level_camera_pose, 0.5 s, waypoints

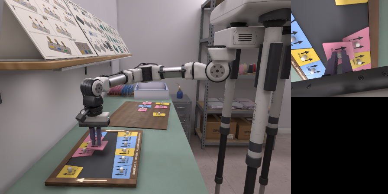R -200 350 685, 1 100 0, -100 1 5, 12. Base. Camera 410, 0 23 97, 100 1 0
R450587421501600500400501505012 B500500500

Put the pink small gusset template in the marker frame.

R438589405500600500400500504000
